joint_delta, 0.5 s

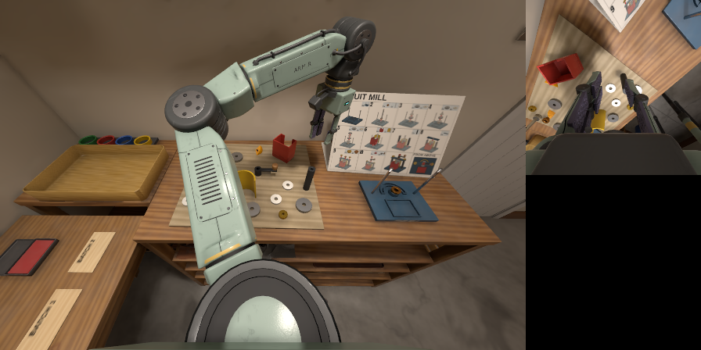R joints -27 109 75 91 -110 -104 -14, 699 -188 1004, 0 0 -100, -82 -58 0, 38. Torso joints 611. Base. Head 0 49. Camera 234 0 1338, 66 0 -75, 0 -100 0

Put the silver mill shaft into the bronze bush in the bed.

R379478480481529471663500 B500500500
